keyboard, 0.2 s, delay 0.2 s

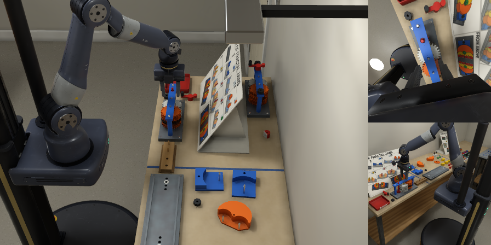R -76 1076 1378, 0 100 0, 100 0 -5, 44. Base. Camera 2022, -2 67 75, 100 2 0

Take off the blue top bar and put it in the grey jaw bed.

> f15 x7
